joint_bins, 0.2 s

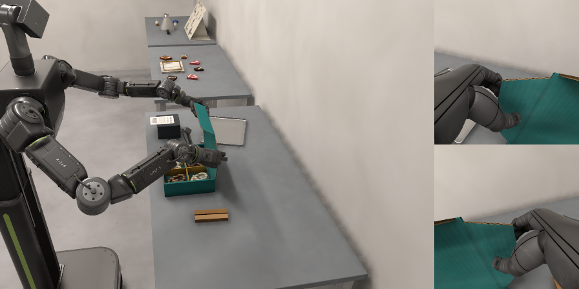R joints 47 39 -46 89 41 -42 83, 674 -151 192, 33 72 -62, 91 -41 0, 24, tips 13 21 104, 20 58 106, 5 58 105, -9 34 55, -18 33 50. L joints 46 39 -44 90 40 -43 83, 672 159 192, 34 -71 -62, -90 -43 0, 24, tips 13 -21 104, 20 -58 105, 5 -57 105, -8 -34 55, -18 -33 50. Torso joints 798. Base. Camera 458 -1227 945, 17 83 -54, 98 -18 3

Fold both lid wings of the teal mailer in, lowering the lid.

128 128 128 128 128 128 128 53 128 130 129 128 124 128 128 125 129 128 128 128 128 128 128 128 128 128 128 128 128 128 52 128 125 128 128 131 128 128 132 128 128 128 128 128 128 128 128 128 128 128
